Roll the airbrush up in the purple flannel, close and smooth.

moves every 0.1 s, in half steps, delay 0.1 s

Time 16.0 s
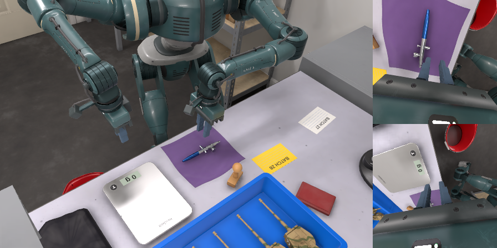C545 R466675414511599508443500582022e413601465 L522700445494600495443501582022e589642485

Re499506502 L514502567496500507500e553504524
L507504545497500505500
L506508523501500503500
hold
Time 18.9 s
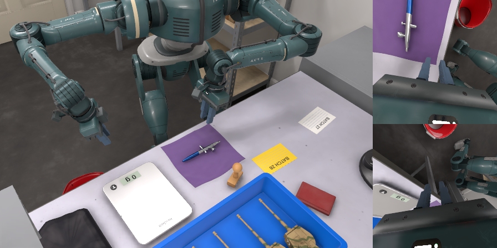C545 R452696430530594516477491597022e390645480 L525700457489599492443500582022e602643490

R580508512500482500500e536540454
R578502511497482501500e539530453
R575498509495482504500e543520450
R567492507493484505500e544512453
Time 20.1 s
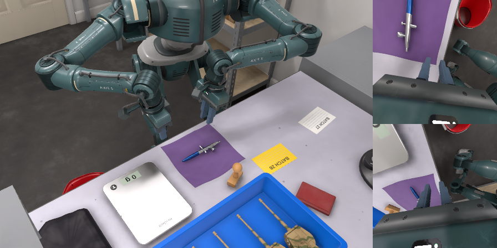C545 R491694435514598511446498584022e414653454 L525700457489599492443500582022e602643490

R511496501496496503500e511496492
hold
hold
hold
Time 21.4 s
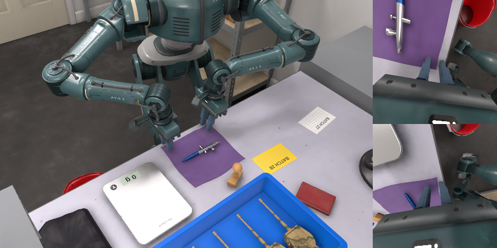C545 R495709435511599507443500582022e418658453 L526710458489599492443500582022e602648491

R500510500 L500506500
R500508500
R500506500
R498504499
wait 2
R500504500502500501495 L502506501502500501495
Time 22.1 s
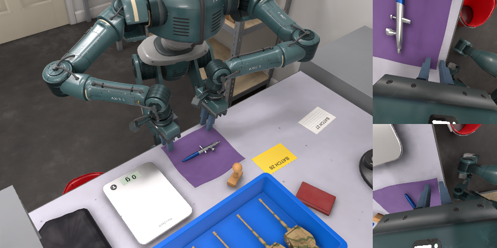C545 R495709435511599507443501582022e418658453 L526710458489599492443500582022e602648491

hold
R499504502502500501495 L499506502502500501495
hold
R497504501500500500497 L499506502502500501496
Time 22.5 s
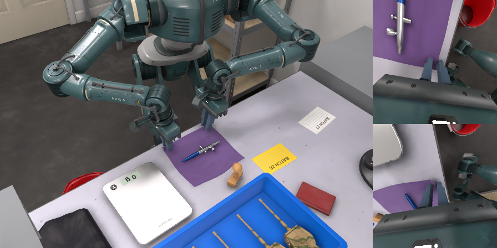C545 R495709435511599507443501582012e418658453 L526710458489599492443500582014e602648491

hold
R497504501502500501497 L499506502500500500497
hold
R499504502502500501497 L499506502502500501497
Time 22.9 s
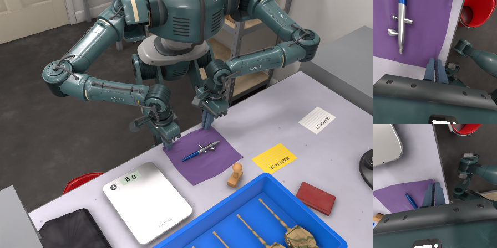C545 R495709435512599507443501582003e418658453 L526710458489599491443501582004e602648491

hold
L499504502
R501496498502500501505 L500496500
R502486496503500499500 L502484496
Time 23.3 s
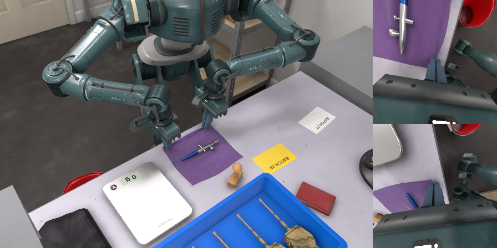C545 R495709435511599507443501582002e418658453 L526709458488599492443500582002e602648491

R503478495 L503474495500502500505
R502478496 L503474495
R503486499502500501500 L502484496
L501494498502500501500
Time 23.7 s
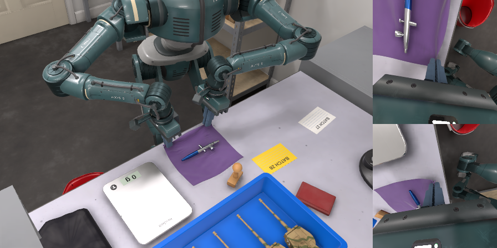C545 R496705434512599508443500582002e419657452 L526705457488599492443500582002e602646491

hold
hold
R500500500
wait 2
R504486493504500502500 L505486491504500502500
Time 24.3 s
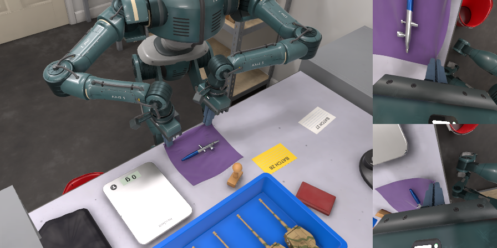C545 R496705434511599509443499582002e419657452 L526704457488599493443499582002e603646491

R510474485506500506500 L510470481507500504500
R517468477510500507500 L518464471510498507500
R521470470511500508500 L524468465511498508500
R524476465513500509500 L528474461511500508500
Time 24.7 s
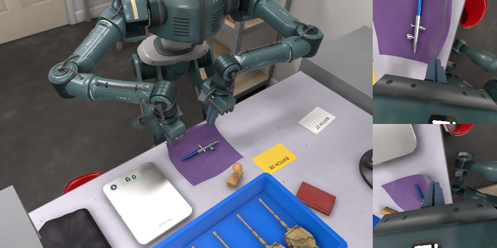C545 R499699430508599514443492582002e424656449 L529698453484599498443492582002e603644491

R526484464513500509500 L530482457511500508500
R528496465513500509500 L530496457513500509500
R526506464513500509500 L529508459513500509500
R525516466513500509500e562486481 L528520461513500509500
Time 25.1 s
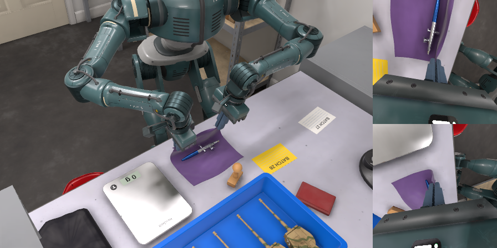C545 R505697421500597526445478580002e440654442 L536696442477597510444479580002e602646491

R523524469513500509500e558484486 L525528466513500509500
R519530474510500507500e553494490 L520536472510500507500
R512534482508500507500 L515538481508500507500
R506530489506500506500 L508534489505500503500
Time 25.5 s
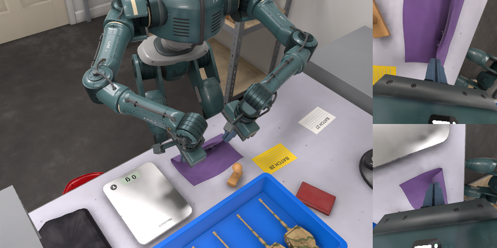C545 R509702416495594533446469578002e450652440 L540702436471594517446469578002e600649490

R503526495505500503512 L506530494505500503512
R501514498504500502500 L502516496
hold
L500500500
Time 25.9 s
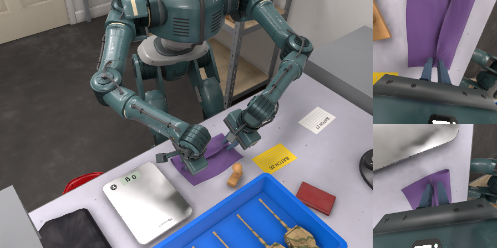C545 R509706414492593537447465577014e455654440 L541707435470593520447466577014e597653489

R502498496496500498500 L503500499498500499500
R510494485489500492500 L511494488490500493500
R520488472479500484504 L518488476480500487504e512476502
R526484460474500481500 L522484468476500482500e512466502
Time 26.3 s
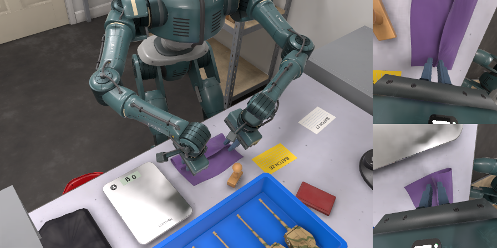C545 R511705412496595531446472579014e454654440 L543706433473595515446472579014e598652489

R531486455472500480507 L524482465472500480506e511470501
R531488455475500484500 L524482465474500481500
R526490460478500486500 L521486470476500485500
R517494477487500491500 L513492484487500491500
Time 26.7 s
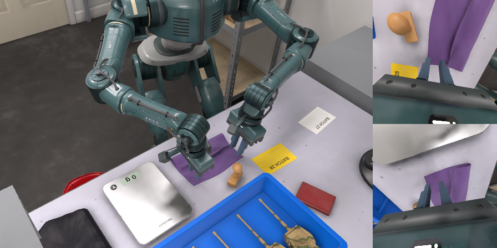C545 R517702403509599512443495582022e452652440 L548703426486599496443496582022e600646489

hold
hold
L500500500
hold
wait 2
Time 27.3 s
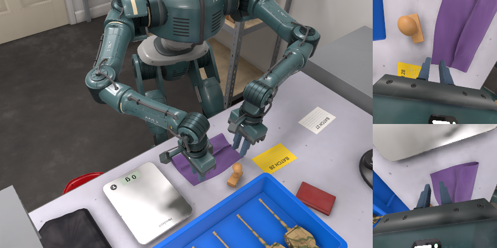C545 R519701401512599508443500582022e452652440 L549702425489599492443500582022e600644490

R499502502
hold
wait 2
R500514500 L498514499
R500526500 L497528501
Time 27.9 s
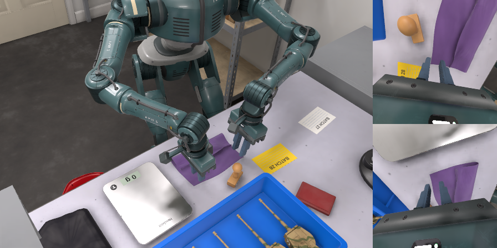C545 R518702401512599508443500582022e452652440 L549702425489599492443500582022e600644489

R498532499 L497532501
R498528499 L498528499
R500522500 L500522500
R500518500 L500518500
